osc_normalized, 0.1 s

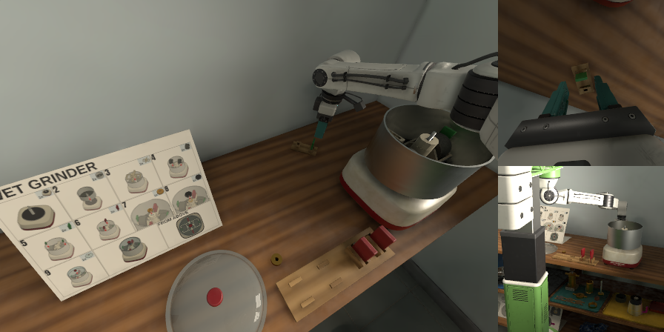R 804 -431 914, 0 0 -100, -42 91 0, 50. Base. Camera 503 146 1401, 51 -41 -75, -63 -78 0

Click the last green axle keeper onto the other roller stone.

[0.006, 0.001, -0.013, 0.002, 0.004, 0.022, -0.06, 0.000, 0.000, 0.000]
